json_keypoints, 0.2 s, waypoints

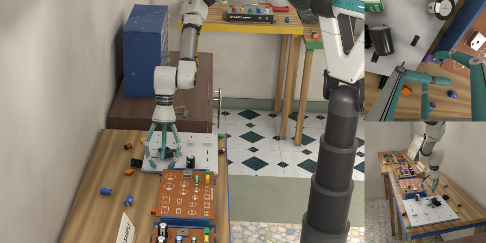R 412 -408 26, 22 22 -95, 67 67 31, 57, tips 0 46 164, 26 14 200, -25 14 200. Base. Camera 1498 844 1033, -61 -65 -45, -74 67 2
{"arm": {"points": [385.4, -435.0, 139.5, 386.1, -433.7, 13.6, 437.6, -382.5, 37.6], "thumb": [0.0, 45.5, 163.9], "index": [25.9, 14.0, 200.0], "middle": [-25.3, 14.3, 199.5]}, "base": [0.0, 0.0, 0.000]}

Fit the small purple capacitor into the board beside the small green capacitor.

{"arm": {"points": [385.7, -435.4, 136.4, 385.8, -435.1, 10.4, 437.7, -383.6, 33.9], "thumb": [0.0, 45.4, 164.4], "index": [26.4, 14.0, 200.1], "middle": [-25.3, 14.4, 199.5]}, "base": [0.1, -0.2, 0.000]}
